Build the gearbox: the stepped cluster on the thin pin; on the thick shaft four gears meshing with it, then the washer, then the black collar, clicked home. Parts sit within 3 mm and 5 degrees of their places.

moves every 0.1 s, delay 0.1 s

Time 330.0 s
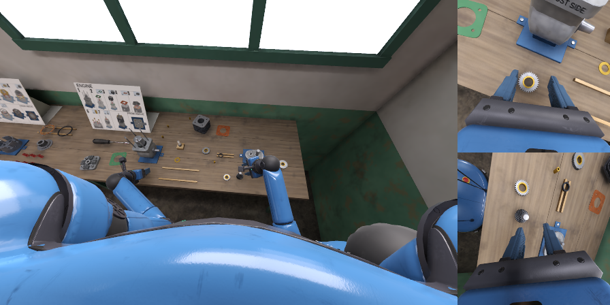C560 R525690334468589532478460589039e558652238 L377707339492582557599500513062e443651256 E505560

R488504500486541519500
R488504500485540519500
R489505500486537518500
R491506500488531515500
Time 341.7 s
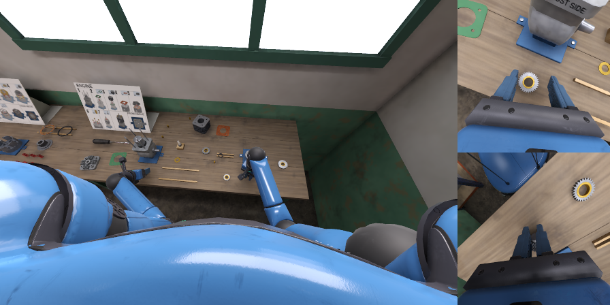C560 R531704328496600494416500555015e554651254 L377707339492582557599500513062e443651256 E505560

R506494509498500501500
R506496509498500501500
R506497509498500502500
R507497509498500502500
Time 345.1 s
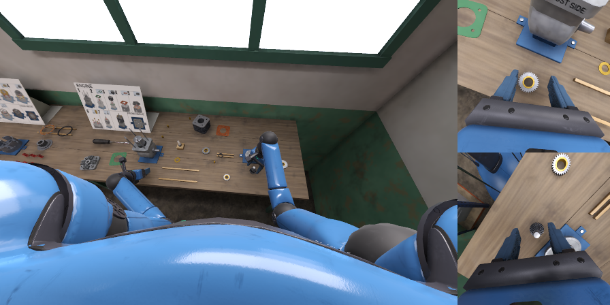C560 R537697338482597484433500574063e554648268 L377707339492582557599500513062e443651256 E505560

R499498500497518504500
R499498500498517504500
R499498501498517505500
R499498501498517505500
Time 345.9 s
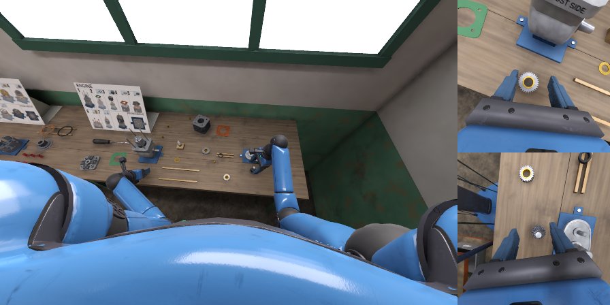C560 R536695339461592493482500598064e557649264 L377707339492582557599500513062e443651256 E505560

R500498501500517505500
R500498502500517505500
R500498502500517505500
R500499502501517505500
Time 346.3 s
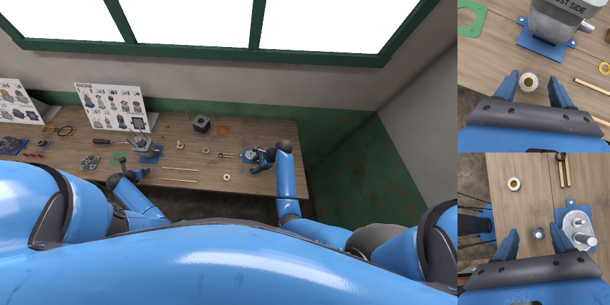C560 R536694340453588504508500600064e558650259 L377707339492582557599500513062e443651256 E505560

R500499502501518505500
R501499502501518504500
R501499503502517504500
R500500502502516505500
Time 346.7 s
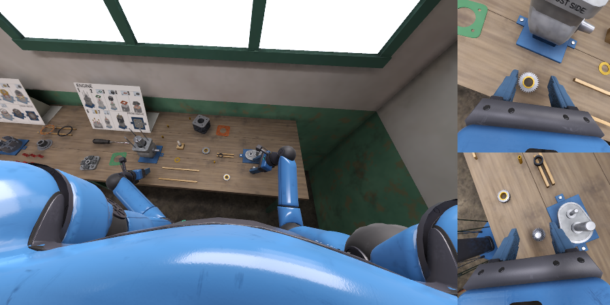C560 R537694341450585518535500594064e558651251 L377707339492582557599500513062e443651256 E505560

R500503502502513504500
R501506501502508502500
R501505500501504501500
hold
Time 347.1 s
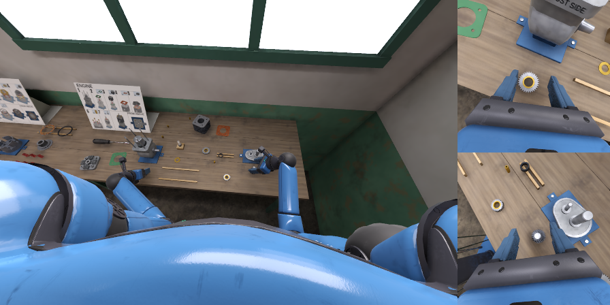C560 R537696341450582529550500586064e557652245 L377707339492582557599500513062e443651256 E505560

hold
hold
hold
R501506502500500499475
R502512504
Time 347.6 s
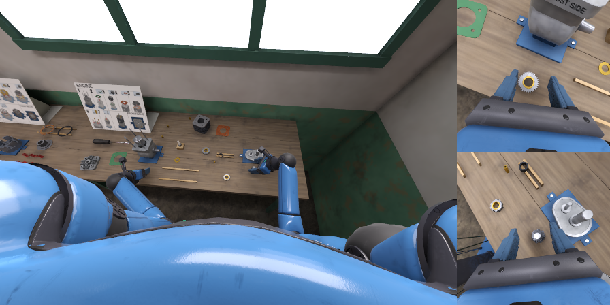C560 R537696341450582529551500586064e557652245 L377707339492582557599500513062e443651256 E505560

R502513503
R501511501
R500506500
hold
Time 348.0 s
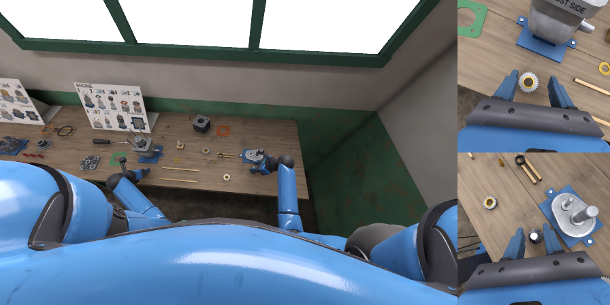C561 R537702342451582529551500586039e558652246 L377707339492582557599500513062e443651256 E505560

hold
R500500500500500500461
hold
hold
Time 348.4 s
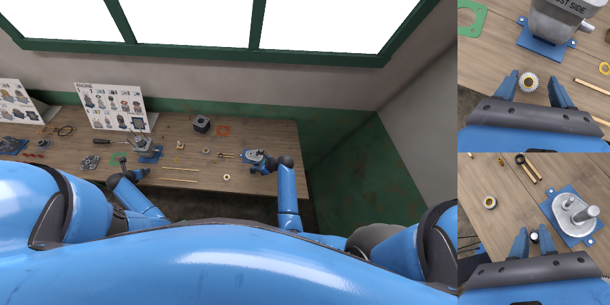C560 R537702342451582529551500586017e558652246 L377707339492582557599500513062e443651256 E505560

hold
hold
hold
R500491501
R500482504500501500500
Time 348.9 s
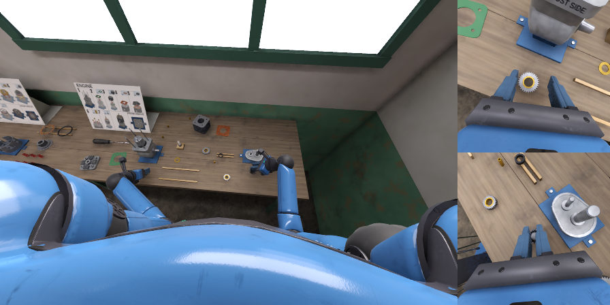C560 R537702342451582529551500586014e558652246 L377707339492582557599500513062e443651256 E505560

R499475514500504500500
R498471525500508500500
R497471535500511500500
R496475540500512501500
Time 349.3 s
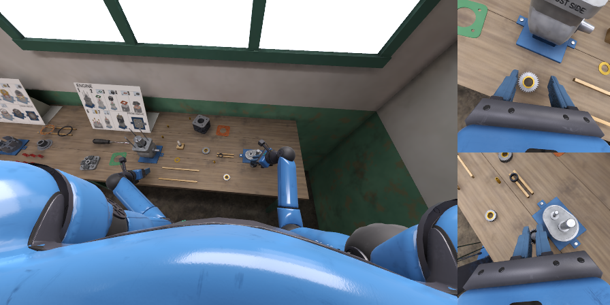C560 R537690351454582533558500581014e558651250 L377707339492582557599500513062e443651256 E505560

R496482540501512501500
R497489536501511500500
R498498523500507500500
R499506509500503500500
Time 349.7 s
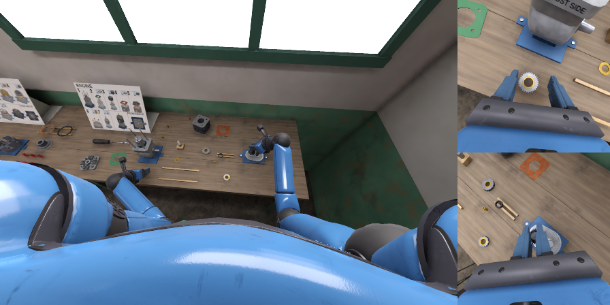C561 R535684367460582541571500570014e558649263 L377707339492582557599500513062e443651256 E505560

R501506501
R501501500
hold
hold
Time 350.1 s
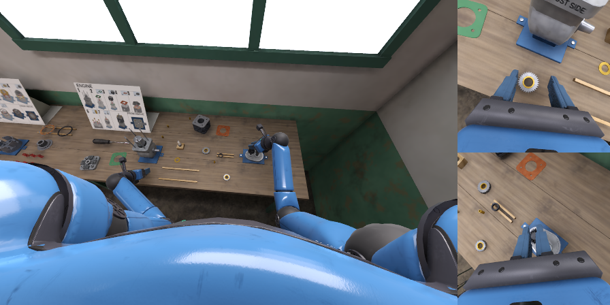C560 R535686369460582541572500569014e557648265 L377707339492582557599500513062e443651256 E505560

hold
R500500499
R501502498500501500500
R502504498
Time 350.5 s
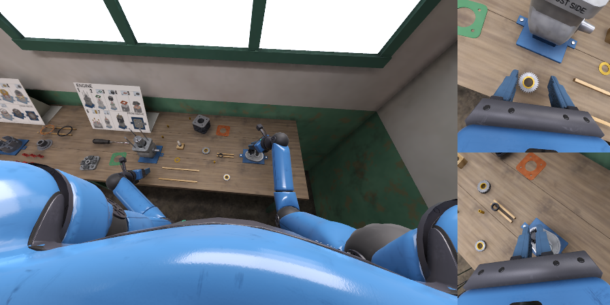C561 R535686369460582541572500569014e557648265 L377707339492582557599500513062e443651256 E505560

R501504499
R500504499
R500504500
R500504500
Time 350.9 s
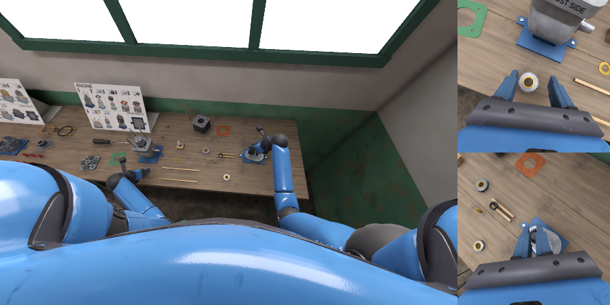C560 R536689368461582542573500569014e557649264 L377707339492582557599500513062e443651256 E505560

R500504499
R500504499
R500504499
R500504500
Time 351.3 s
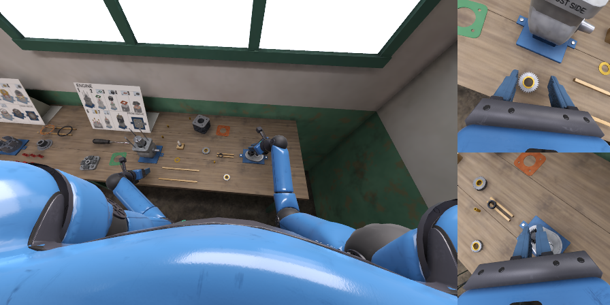C560 R536691368461582542573500569014e557649264 L377707339492582557599500513062e443651256 E505560

R500504500
R500504500
R500504499
R500504499
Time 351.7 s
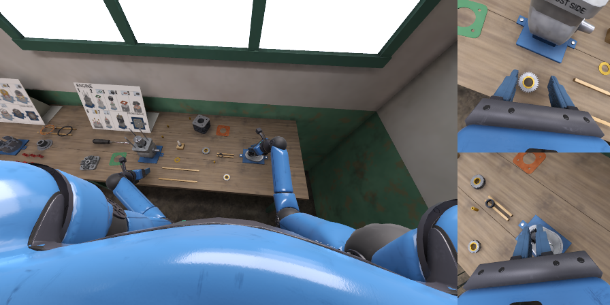C561 R536693368461582542573500569014e557649264 L377707339492582557599500513062e443651256 E505560

R501504500
R501503500
hold
hold
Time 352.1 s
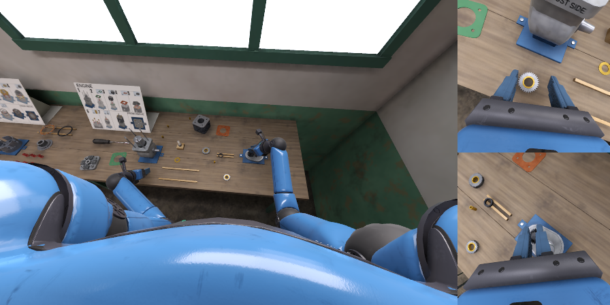C560 R536695368460582542573500569014e558649264 L377707339492582557599500513062e443651256 E505560

R500501500500500500513
hold
hold
R500500500
hold
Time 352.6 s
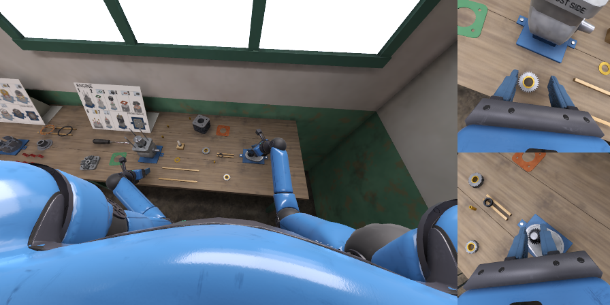C560 R536695368460582542573500569027e557649264 L377707339492582557599500513062e443651256 E505560

hold
R500490499
R497480497500499500529
R487478487500496499500
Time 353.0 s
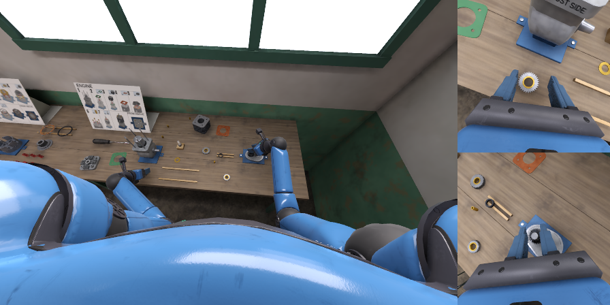C560 R536692368460582542573500569027e557649264 L377707339492582557599500513062e443651256 E505560

R476482476499492499500
R467495469499489499500
R463508465499488499500
R463516464499488499500
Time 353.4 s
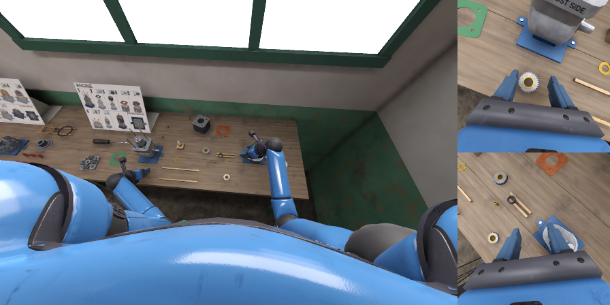C560 R524688357457583535563500578056e556650259 L377707339492582557599500513062e443651256 E505560

R464520465499489499500
R465522466499489500500
R466523466499489500500
R468524469499489499500
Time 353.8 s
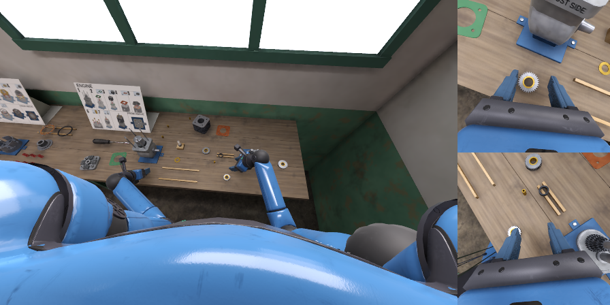C560 R508697342453584527549500587056e555651249 L377707339492582557599500513062e443651256 E505560

R473525473499491499500
R483522483500494500500
R493517492
R498508498
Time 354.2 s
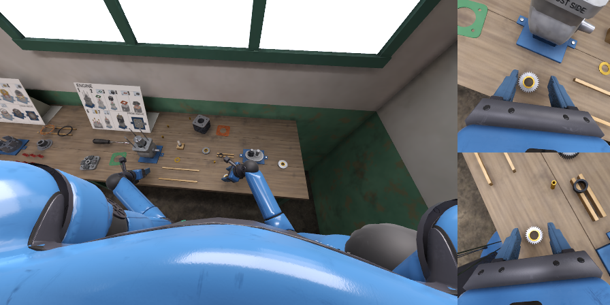C560 R498707332451585521538500592056e555652246 L377707339492582557599500513062e443651256 E505560

R500502500
hold
hold
hold
R500504500
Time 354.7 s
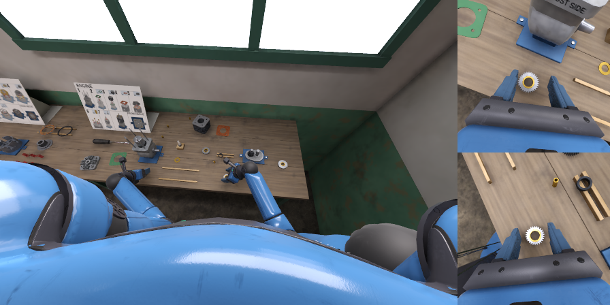C560 R498708332451585521538500592056e555652245 L377707339492582557599500513062e443651256 E505560

R500508500
R500508501
R500507501
R500504500
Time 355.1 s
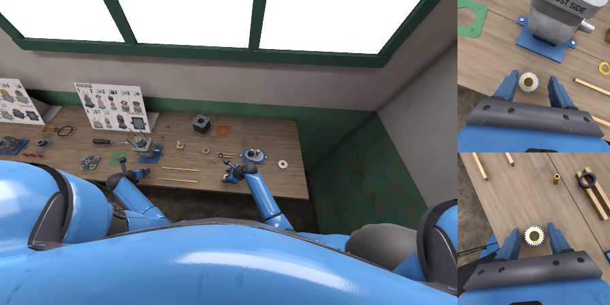C560 R497712332451585521538500592056e555652246 L377707339492582557599500513062e443651256 E505560

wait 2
R500500500500500500460
R500500500500500500460
R500499500500500500460
hold
